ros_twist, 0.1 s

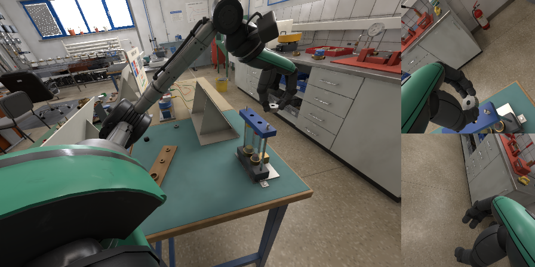R 520 -301 339, -1 0 -100, 86 50 -1, 41, tips 15 19 124, 24 75 125, 6 74 125, -10 40 66, -21 39 59. L 474 222 275, 4 -3 -100, -87 48 -5, 19, tips 15 -30 124, 23 -62 124, 6 -66 125, -10 -42 56, -22 -42 51. Base. Head 49 29. Camera 127 69 449, 49 66 -57, 75 -66 -11

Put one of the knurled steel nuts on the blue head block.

right_twist: {linear: {x: 0.000, y: 0.000, z: 0.000}, angular: {x: 0.00, y: 0.00, z: 0.00}}
right_gripper: {position: 0.041}
right_thumb: {thumb_x: 0.000, thumb_y: 0.000, thumb_z: 0.000}
right_index: {index_x: 0.000, index_y: 0.000, index_z: 0.000}
right_middle: {middle_x: 0.000, middle_y: 0.000, middle_z: 0.000}
right_ring: {ring_x: 0.000, ring_y: 0.000, ring_z: 0.000}
right_little: {little_x: 0.000, little_y: 0.000, little_z: 0.000}
left_twist: {linear: {x: 0.001, y: -0.003, z: -0.004}, angular: {x: 0.02, y: -0.05, z: -0.08}}
left_gripper: {position: 0.004}
left_thumb: {thumb_x: 0.000, thumb_y: 0.000, thumb_z: 0.000}
left_index: {index_x: 0.000, index_y: 0.000, index_z: 0.000}
left_middle: {middle_x: 0.000, middle_y: 0.000, middle_z: 0.000}
left_ring: {ring_x: 0.000, ring_y: 0.000, ring_z: 0.000}
left_little: {little_x: 0.000, little_y: 0.000, little_z: 0.000}
cmd_vel: {linear: {x: 0.000, y: 0.000}, angular: {z: 0.00}}
head: {pan: 0.00, tilt: 0.00}
